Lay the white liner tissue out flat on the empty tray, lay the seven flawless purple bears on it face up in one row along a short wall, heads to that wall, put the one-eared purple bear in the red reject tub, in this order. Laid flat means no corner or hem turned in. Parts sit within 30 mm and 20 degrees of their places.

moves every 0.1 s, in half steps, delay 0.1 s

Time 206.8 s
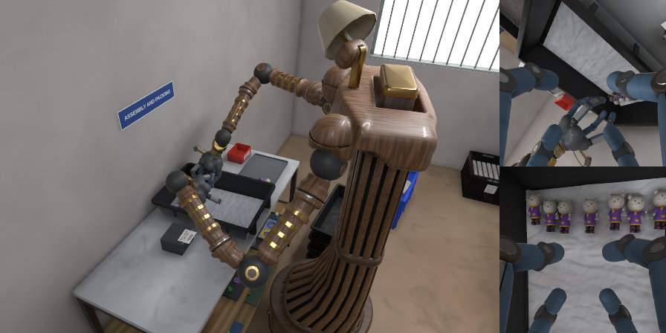C535 R441779613459591491584542536064t500459679i542500679m500542679r458500679e521659688 L453742535525576560463565434081t500551679i551500679m500450679r449500679e506735431

R593484551497498490500t500503500i497500500m500497500r503500500
R593490551497498487500t500503499i496500499m500497499r503500499
R594494553497500487500t500503499i495500499m500496499r504500499
R597498553497500487500t500501501i499500501m500499501r501500501e559462532
R595500554497500487500t500502500i498500500m500498500r502500500e559462529
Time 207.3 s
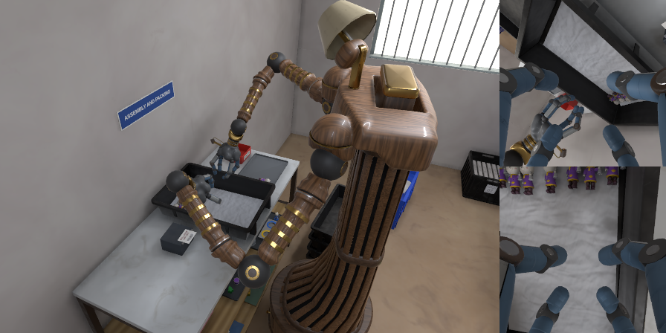C535 R466775626468594488587534535056t500462677i537500677m500538677r462500677e538649701 L453742535525576560463565434081t500551679i551500679m500450679r449500679e506735431

R594500553497500487500t500499501i501500501m500501501r498500501e562470529
R594500553497498490500t500501500i498500500m500498500r502500500e582496542
R594502553497498490500t500499501i501500501m500500501r500500501e587500541
R595506551497500487500r500500501
R591516550497500487500
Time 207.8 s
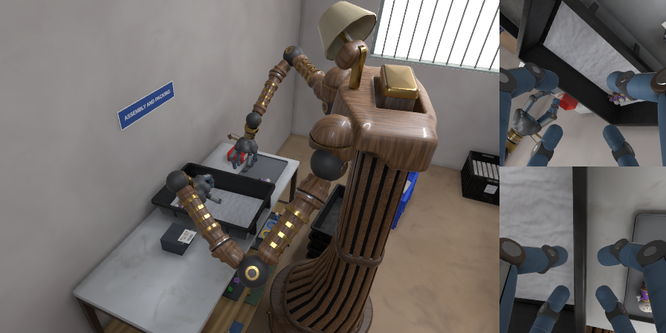C535 R492776641477596485590527535055t500462679i537500679m500537679r463500679e560644711 L453742536525576560463565434081t500551679i551500679m500450679r449500679e506735431

R587530548497500487500
R583542546498500488500
R580550546497500490500
R578556542497500490500
R569556537498500488500
